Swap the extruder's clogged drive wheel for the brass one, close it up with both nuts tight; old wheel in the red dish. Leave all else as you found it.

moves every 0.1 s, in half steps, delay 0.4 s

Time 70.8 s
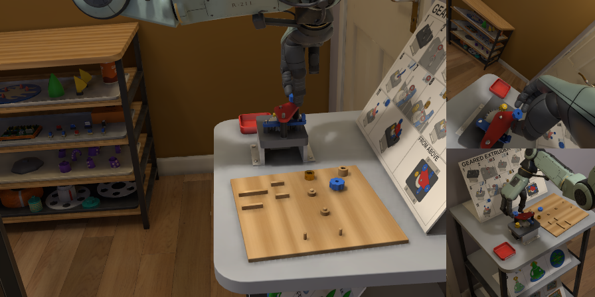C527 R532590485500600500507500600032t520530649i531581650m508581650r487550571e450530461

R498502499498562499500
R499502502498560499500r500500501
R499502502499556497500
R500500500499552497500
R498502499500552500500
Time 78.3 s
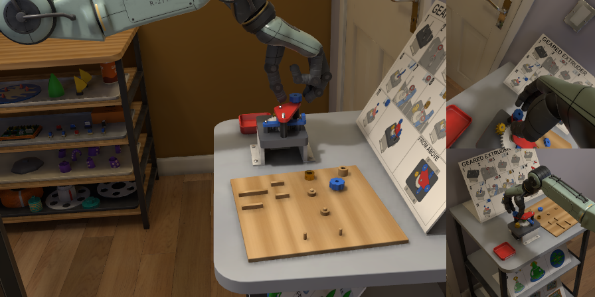C527 R531590486499600501600500505034t519530648i530583650m508582649r487549580e417538466

R499500502499562502500
R502500501499564502500
R502502501499570502500
R502500501499576502500
R501500503499580502500t500502500i500497500m500497500
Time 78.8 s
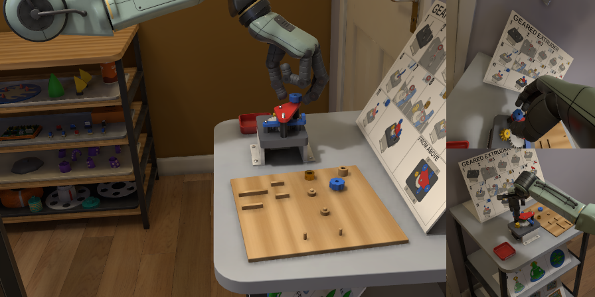C527 R531590485501600501589500454034t519530648i530583650m508582649r487549580e420538468

R501500503501582503500t500504500i500496500m500496500
R500500500501578503500i500496500m500496500
R501498498498548504500t500503500i500495500m500496500
R500498500498516504500t500503500i500496500m500496500
Ri500495500m500496500
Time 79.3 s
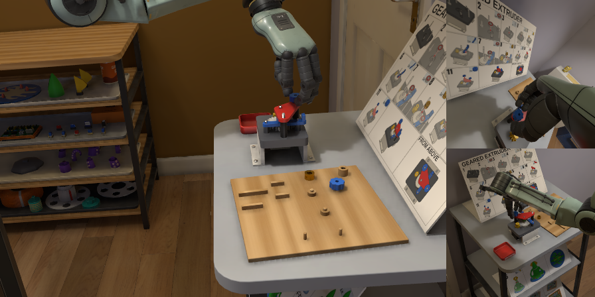C527 R532590486501600500539500408033t519530648i530582650m508582649r487549580e437534477

R497500501502500501500t500503500i500495500m500496500
Rt500503500i500495500m500495500
R500502500500494500500t500499500i500499500m500499500
R500502500500462500500t501512497i499494498m500495498r500500498
R499502502502428501500t502526491i498488495m499489494r500500496
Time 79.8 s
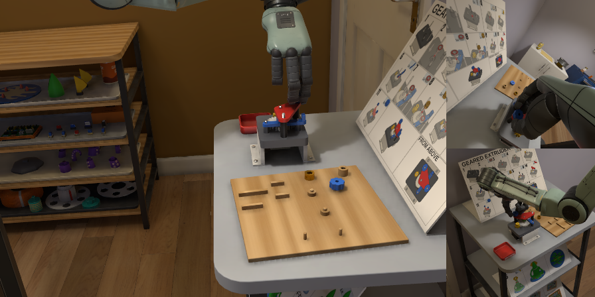C527 R532590486500600499502499400021t520535648i530575650m508576650r487549580e448529482

R499500502500416500500t504536485i497482493m499484492
R498500499501416498500t503534486m499484492r500500496
R501500498501420498500i497481493m499483492r500500497
R501500498501426498500m499484493r500500497
R500500500501432498500i497482493r500500497
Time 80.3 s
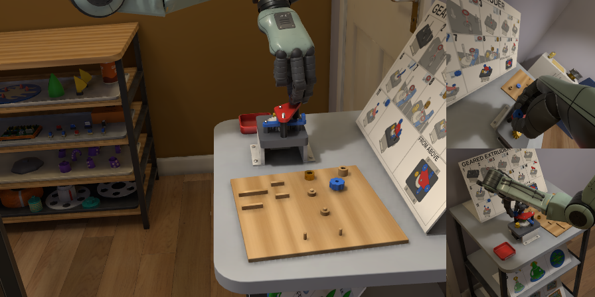C527 R532590486499600500529500404016t520538648i531573650m508573649r487549578e440533478

R499500497501436498500r500501497
R501500498501440498500
R501500498501444498500r500501497
R501500498501448498500
R501500498501448498500
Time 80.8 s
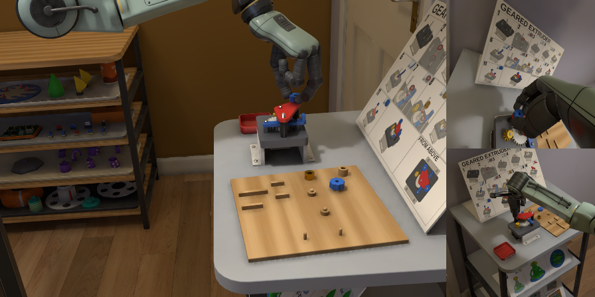C527 R531590486499600500586501449014t520539648i532571649m507572649r487549573e423537469

R501500498501448498500r499501498
R501500498500448500500
R501500498500448500500
R501500498500448500500
R501500498502446501500
